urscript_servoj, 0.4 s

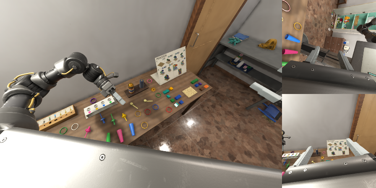R joints -29 57 64 142 -45 7 -101, 408 -395 584, 84 53 -7, 53 -81 24, 110. L joints 58 49 -56 119 -71 32 -60, 360 146 374, -41 -74 -53, -44 -35 83, 60. Torso joints 911. Base. Head 8 55. Camera 121 10 816, 57 8 -82, 14 -99 0
servoj([-0.4987, 0.9962, 1.1201, 2.4753, -0.7806, 0.1264, -1.7543]) # right
rq_move(0) # right
servoj([1.0052, 0.8609, -0.9817, 2.0687, -1.2318, 0.5617, -1.0451]) # left
rq_move(115) # left
set_torso([0.911])
set_base([0.000, 0.000, 0.0000])
set_head([0.1399, 0.9608])

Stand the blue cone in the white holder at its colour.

servoj([-0.4990, 0.9948, 1.1187, 2.4745, -0.7800, 0.1274, -1.7568]) # right
servoj([1.1286, 0.7433, -1.3306, 1.9917, -1.2392, 0.3009, -0.6529]) # left
set_head([0.1375, 0.9606])
